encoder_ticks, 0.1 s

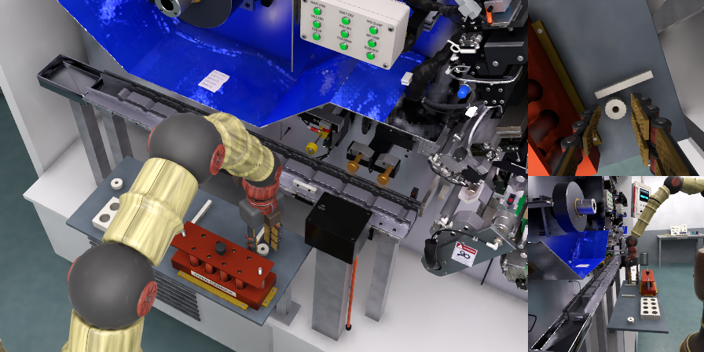R joints -24 32 39 77 0 33 117, 580 246 32, -2 0 -100, 100 -6 -1, 41. Torso joints 259. Base. Camera -29 -457 1428, 42 47 -78, 73 -68 -2
1775,2407,2487,2924,2052,2427,3378,41,259,0,0,2048

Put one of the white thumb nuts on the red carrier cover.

1775,2415,2491,2922,2052,2416,3379,1,260,0,0,2048
